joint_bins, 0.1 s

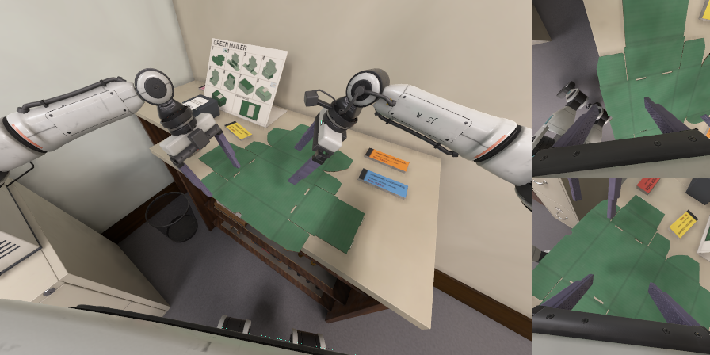R joints 84 25 -79 81 -88 74 -34, 557 -21 77, 11 41 -91, 99 -7 9, 128. L joints 79 53 -74 100 100 -84 -75, 469 188 69, -1 -35 -94, 86 -48 17, 106. Torso joints 279. Base. Camera 148 12 447, 66 10 -74, 15 -99 0

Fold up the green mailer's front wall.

125 124 127 123 122 120 150 255 127 128 128 128 127 129 127 205 128 128 128 128
